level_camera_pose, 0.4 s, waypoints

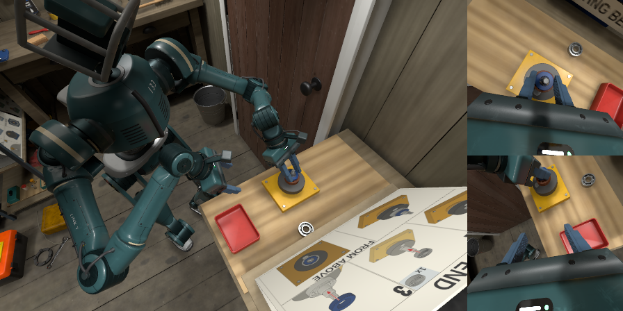R -56 611 361, 52 82 23, 28 9 -95, 74. L 132 679 405, 40 83 -38, -69 0 -73, 34. Base. Camera 792, -7 81 58, 100 8 0
R486653340552582523528509405074 L533670351540583462431500427034 B500500500

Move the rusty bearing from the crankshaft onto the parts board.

R499654344555582518522507403074 L539656357541583462431500427001
